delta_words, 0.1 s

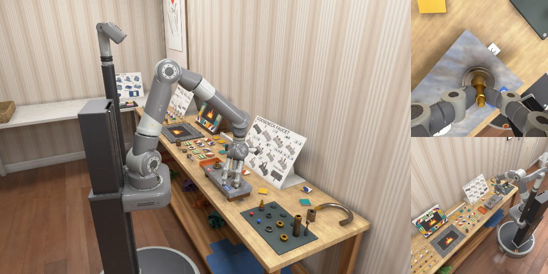R 144 707 1195, -4 100 -8, -41 -8 -91, 5, tips 0 -15 174, 30 95 176, 0 14 177, -30 95 176. Base. Camera 822, -1 39 92, 100 1 0

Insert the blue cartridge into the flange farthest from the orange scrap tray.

R right 0 close 5t500500500i500500500m500500500r500500499 B500500500
